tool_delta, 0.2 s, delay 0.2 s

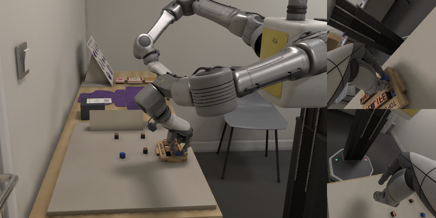R 16 419 1485, 0 100 0, 78 0 -62, 9, tips 16 33 134, 17 69 136, 7 48 80, -11 44 71. L 67 527 1175, -3 95 31, -99 0 -10, 4, tips 16 -36 135, 17 -65 137, 7 -47 74, -10 -45 65. Base. Camera 577, 1 31 95, 100 -3 0

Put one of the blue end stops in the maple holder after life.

R500500500t500500500i499499500m500500500r500500500 L500500500500500500502t500501500i500498500m500500500r500500500 B500500500
